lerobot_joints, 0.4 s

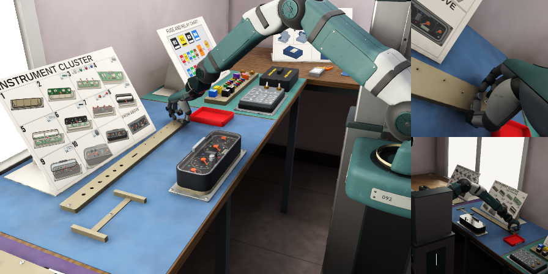R joints 110 51 80 8 0, -164 -671 10, -2 -6 -100, -33 -94 7, 10, tips 18 29 106, 18 65 108, 6 44 74. Torso joints 506. Base. Camera 864 -96 514, -82 -38 -43, -42 91 -1
{"j1.pos": 109.6, "j2.pos": 50.7, "j3.pos": 79.9, "j4.pos": 8.5, "j5.pos": -0.1, "grip.pos": 10, "thumb_x.pos": 17.8, "thumb_y.pos": 29.0, "thumb_z.pos": 106.4, "index_x.pos": 18.0, "index_y.pos": 64.6, "index_z.pos": 107.7, "middle_x.pos": 6.2, "middle_y.pos": 43.5, "middle_z.pos": 74.0, "t1.pos": 505.5, "forward.pos": 0.0, "left.pos": 0.0, "turn_left.pos": 0.0}

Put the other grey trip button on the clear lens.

{"j1.pos": 109.7, "j2.pos": 50.8, "j3.pos": 79.9, "j4.pos": 8.4, "j5.pos": -0.1, "grip.pos": 4, "thumb_x.pos": 17.8, "thumb_y.pos": 33.0, "thumb_z.pos": 106.4, "index_x.pos": 18.0, "index_y.pos": 59.7, "index_z.pos": 107.7, "middle_x.pos": 6.2, "middle_y.pos": 43.1, "middle_z.pos": 73.9, "t1.pos": 505.6, "forward.pos": 0.0, "left.pos": 0.0, "turn_left.pos": 0.0}
